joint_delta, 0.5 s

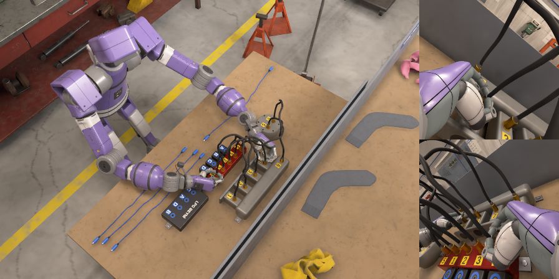R joints 59 16 -30 71 78 -37 23, 635 11 65, 1 92 -39, 100 -1 0, 0, tips 18 37 105, 19 55 107, 7 45 62, -10 43 56. L joints 77 26 -49 45 96 -15 32, 766 173 72, 46 -81 -37, -86 -51 6, 0, tips 18 -38 105, 20 -56 106, 7 -45 63, -10 -43 56. Torso joints 444. Base. Camera 1177 -645 1639, -36 41 -84, 77 64 -3

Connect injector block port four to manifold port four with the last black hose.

R501502500501497499503500t504526479i506474479m500500500r500500500 L524506457488509493525500t504474480i505526481m500500500r500500500 T499 B500500500
